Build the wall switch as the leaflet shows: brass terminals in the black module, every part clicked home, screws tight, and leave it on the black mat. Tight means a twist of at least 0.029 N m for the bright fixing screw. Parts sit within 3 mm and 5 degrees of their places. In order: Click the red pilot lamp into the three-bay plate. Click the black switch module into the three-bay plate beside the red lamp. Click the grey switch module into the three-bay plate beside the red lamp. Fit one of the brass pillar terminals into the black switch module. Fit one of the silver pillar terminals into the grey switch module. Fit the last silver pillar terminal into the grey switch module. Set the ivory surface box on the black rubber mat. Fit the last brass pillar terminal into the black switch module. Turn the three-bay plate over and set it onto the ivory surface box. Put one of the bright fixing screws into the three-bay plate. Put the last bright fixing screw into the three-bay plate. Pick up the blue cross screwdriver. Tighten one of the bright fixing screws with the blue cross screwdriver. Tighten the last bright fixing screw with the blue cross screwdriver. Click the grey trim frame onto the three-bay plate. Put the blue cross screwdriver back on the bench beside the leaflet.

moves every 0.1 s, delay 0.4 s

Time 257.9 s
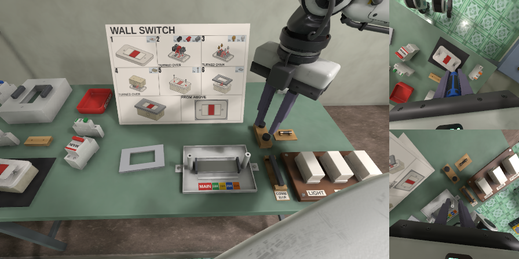C548 R542581324500600500569500428026e613525303 L368580308500600500440500420025e381514234 E475548

L500500499500446500500e502493501
L501500500500446499500
L500499500500445499500
L499500500499445500500
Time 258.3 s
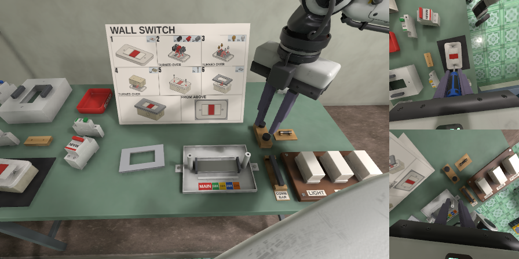C548 R542581324500600500569500428026e613525303 L368580308500600500527500404025e381512234 E475548

L500500500499449500500
L501503500500469500500
L500506500500489500500
L499505499
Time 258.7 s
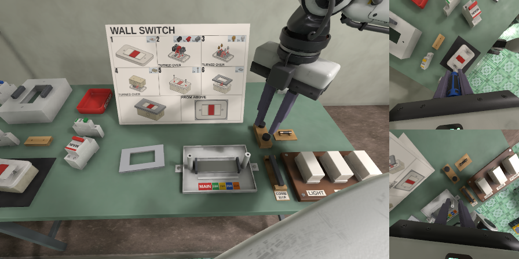C548 R542581324500600500569500428026e613525303 L368580308500600500589500455025e383510234 E475548

hold
hold
L499504500500523500500
L499504500500546500500
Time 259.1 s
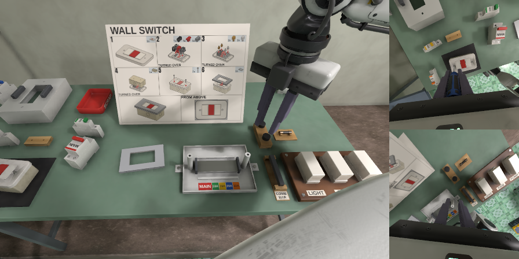C548 R542581324500600500569500428026e613525303 L368581308500600500598500482025e382510234 E475548

L499504500500555500500e499503499
L499504500500555500500
L500504500500555501500
L499504500501555501500
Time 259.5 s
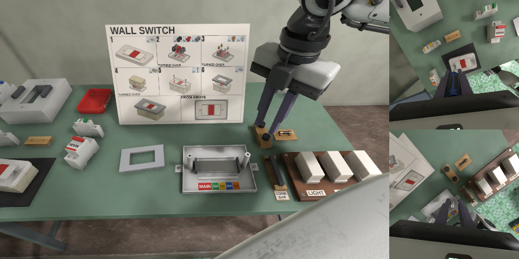C548 R542581324500600500569500428026e613525303 L368581308500600500587500451025e382511234 E475548

L499504500501555500500
L499504501501555500500
L499504501500556500500
L499504501500556500500
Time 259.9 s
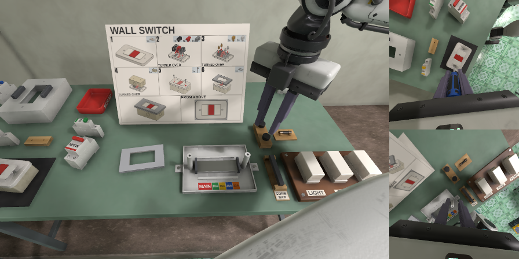C548 R542581324500600500569500428026e613525303 L368581308500600500524500403025e381512234 E475548

L500504501501555500500e498503498
L500504501501555499500e499501497
L500504501501555499500e498504498
L500504501501552499500
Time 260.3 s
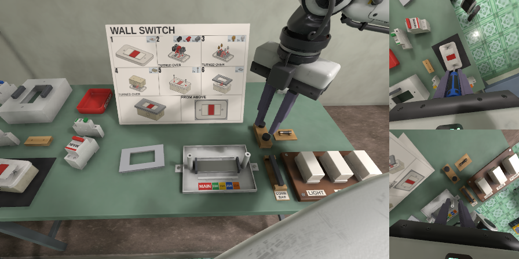C548 R542581324500600500569500428026e613525303 L368581308500600499445499416025e381515234 E475548

L501504501501533500500
hold
L500503501500503499500
hold
